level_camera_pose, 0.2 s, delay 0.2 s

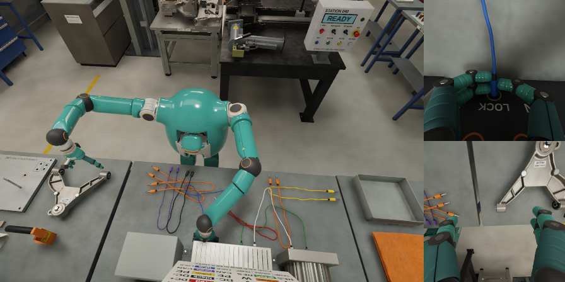R -628 888 509, 0 100 1, -100 0 8, 126, tips 0 -75 146, 12 74 147, -12 74 147. L -34 1112 208, -1 100 -10, 100 0 -10, 6, tips 0 12 128, 12 -11 129, -12 -12 130. Base. Camera 1972, 0 80 60, 100 0 0
R343722377500600501400500508126t500500500i500500500m500500500 L492778302499600490600500490006t500500500i500500500m500500500 B500500500

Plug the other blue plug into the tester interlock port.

L492778299499599489600500491000t500484490i500514492m500515492
